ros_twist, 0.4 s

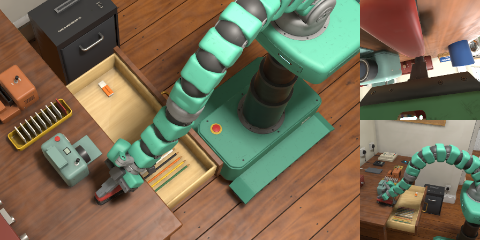R 787 20 178, 81 -8 -58, 10 99 1, 0. Camera 1006 488 1838, -30 -28 -91, -76 65 5

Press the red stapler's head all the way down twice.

twist: {linear: {x: 0.009, y: 0.001, z: 0.031}, angular: {x: 0.00, y: -0.06, z: 0.00}}
gripper: {position: 0.015}
